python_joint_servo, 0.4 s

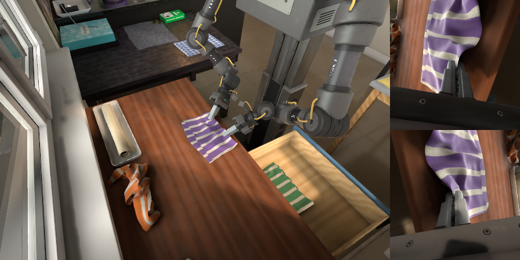R joints 31 9 -135 85 72 -54 -26, 338 -13 823, 73 33 -60, 64 -1 77, 2. L joints 23 26 -119 94 66 -41 -37, 337 113 822, 73 -29 -62, -64 2 -77, 2. Torso joints 940. Camera 783 602 1606, -32 -57 -76, -86 51 -1
right.servo_j([0.542, 0.163, -2.352, 1.478, 1.249, -0.947, -0.458])
right.gripper.move(0.002)
left.servo_j([0.406, 0.461, -2.079, 1.638, 1.156, -0.723, -0.648])
left.gripper.move(0.002)
torso.move(0.940)

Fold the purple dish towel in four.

right.servo_j([0.541, 0.165, -2.347, 1.480, 1.248, -0.944, -0.461])
right.gripper.move(0.017)
left.servo_j([0.409, 0.466, -2.079, 1.644, 1.148, -0.722, -0.638])
left.gripper.move(0.012)
